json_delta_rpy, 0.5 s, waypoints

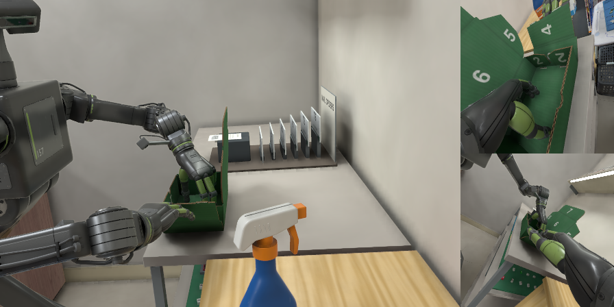R 420 -284 871, 9 46 -89, 17 87 46, 20, tips 69 88 86, 31 120 116, 6 127 123, -20 120 117, -43 102 101. L 464 -7 837, 1 0 -100, -69 73 -1, 75, tips 15 -2 124, 24 -91 125, 6 -92 125, -10 -40 66, -21 -39 59. Base. Camera 606 -1010 1272, -4 96 -29, 100 3 -7

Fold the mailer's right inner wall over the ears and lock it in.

{"right": {"position": {"x": 5.2, "y": 56.4, "z": 20.9}, "rotation": {"roll": 0.2, "pitch": 0.0, "yaw": 0.0}, "grip": 0.23, "thumb": {"thumb_x": -0.3, "thumb_y": 0.8, "thumb_z": 0.4}, "index": {"index_x": 0.1, "index_y": 0.0, "index_z": 0.0}, "middle": {"middle_x": -1.0, "middle_y": 3.0, "middle_z": -1.0}, "little": {"little_x": 0.2, "little_y": -0.2, "little_z": 0.2}}, "left": {"position": {"x": -1.9, "y": 0.8, "z": -14.1}, "rotation": {"roll": 0.1, "pitch": 0.8, "yaw": 0.0}, "grip": 0.62, "thumb": {"thumb_x": 2.0, "thumb_y": -13.0, "thumb_z": 0.0}, "index": {"index_x": 0.1, "index_y": -0.1, "index_z": 0.0}, "middle": {"middle_x": 0.8, "middle_y": -0.1, "middle_z": 1.3}, "ring": {"ring_x": -0.1, "ring_y": -0.2, "ring_z": -0.5}, "little": {"little_x": -0.5, "little_y": 0.0, "little_z": -0.7}}, "base": {"forward": 0.0, "left": 0.1, "turn_left": 0.0}}
